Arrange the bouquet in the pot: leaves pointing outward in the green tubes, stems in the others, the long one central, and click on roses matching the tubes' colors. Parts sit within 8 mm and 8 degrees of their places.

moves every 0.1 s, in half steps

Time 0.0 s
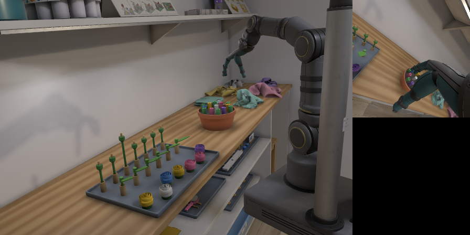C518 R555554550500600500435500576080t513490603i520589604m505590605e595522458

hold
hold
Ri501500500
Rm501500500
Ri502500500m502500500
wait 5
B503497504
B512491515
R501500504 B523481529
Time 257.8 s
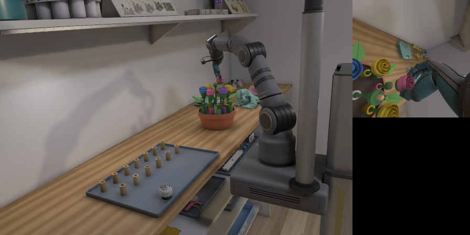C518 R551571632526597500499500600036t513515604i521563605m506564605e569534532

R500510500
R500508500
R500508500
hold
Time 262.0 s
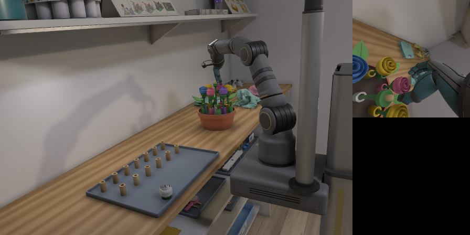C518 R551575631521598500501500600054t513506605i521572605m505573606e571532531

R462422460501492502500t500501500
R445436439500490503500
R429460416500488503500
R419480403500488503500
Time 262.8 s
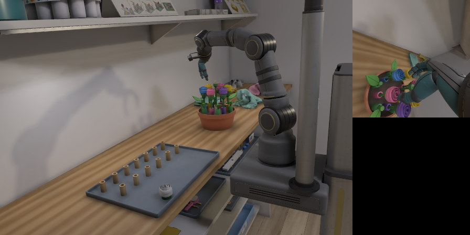C518 R528565603517599503487499599053t513507605i521572605m506573606e573525514

R425530386498486504500
R428532387498486504500
R430532386498486504500
R433532383498486504500
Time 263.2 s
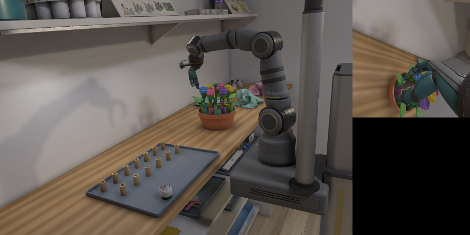C518 R515570584514599504479499598053t513507605i521572605m506573606e576523505

R436532381498486504500
R440532380498486504500
R442532379498486504500
R445532380498486504500
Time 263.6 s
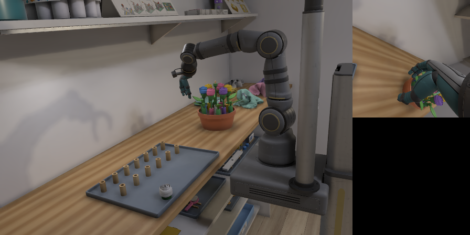C518 R504576563512599505471499596053t513507605i521572605m506573606e578523500

R448532378498486504500
R450532376496486505500
R455532373495486503500
R458532373495486503500
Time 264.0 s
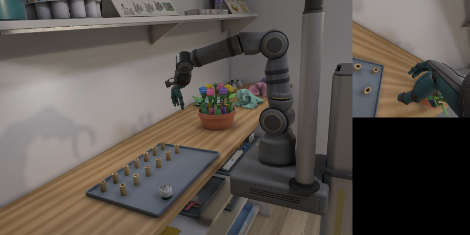C518 R496581544509600505464499593053t513507605i521572605m506573606e579523498

R462532373497486502500
R465532373498486504500
R466532372498486504500
R470532370498486504500
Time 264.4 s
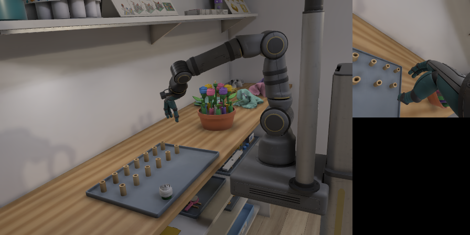C518 R488587519506600504455499589053t513507605i521572605m506573606e576523498

R472532370498486504500
R477532370497486502500
R478532368495486503500
R481532369495486503500
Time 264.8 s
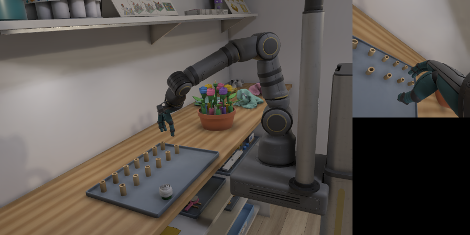C518 R484593496504600503448500585053t513507605i521572605m506573606e569524498

R485532367496486505500e437518500
R488532369498486504500
R492534374497486502500
R493536383497486502500
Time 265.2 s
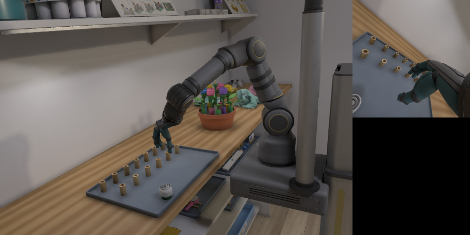C518 R481599473502600502441499581053t513507605i521572605m506573606e557528498

R496540397495488503500
R499542415497490502500
R500544437497492502500
R501542456
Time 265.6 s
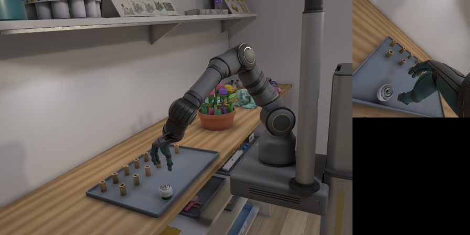C518 R480606456501600501436500577053t513507605i521572605m506573606e548533493

R502536474
R502528489
R500522497
R498516501
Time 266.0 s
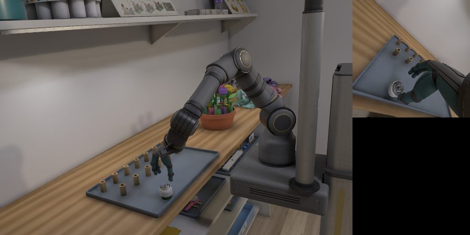C518 R480611453500600500435500576053t513507605i521572605m506573606e545535491

R500512503
R500510503
R501508502
R501508502
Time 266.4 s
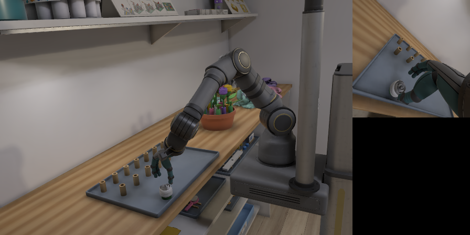C518 R480614453500600500435500576053t513507605i521572605m506573606e544536491

hold
R500504503
hold
R500500503
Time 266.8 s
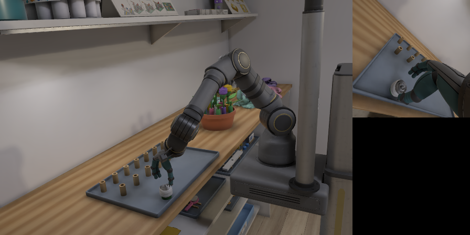C518 R480615453500600500435500576053t513507605i521572605m506573606e544536491

hold
hold
hold
R502510503
R502522503
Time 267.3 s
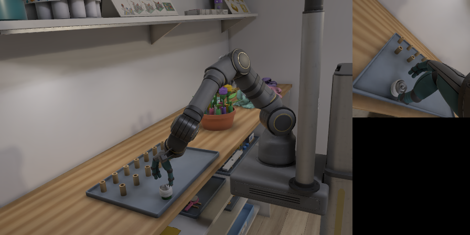C518 R480616453500600500435500576053t513507605i521572605m506573606e544536491

R502532503
R500534503
R500530503
R501526502t500503500i499497500m500497500
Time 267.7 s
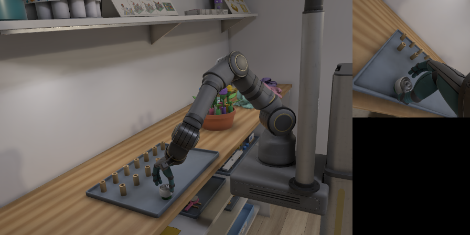C518 R480621453500600500435500576053t513507605i520572605m506573606e542538490

R501516502t500505500i499495500m500495500
Ri500495500m500495500
R500504503t500504500i500495500m500495500
Rt500504500i500495500m500495500
